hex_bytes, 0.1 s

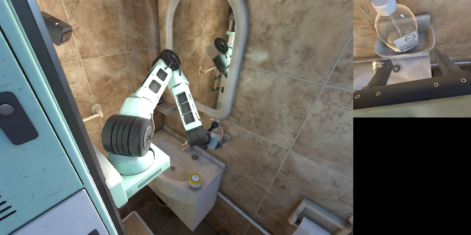R 187 615 657, 46 69 56, 77 -1 -63, 91. Camera 1651, 0 57 82, 100 0 0

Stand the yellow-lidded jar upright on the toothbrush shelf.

6DD8208327F57F2810011
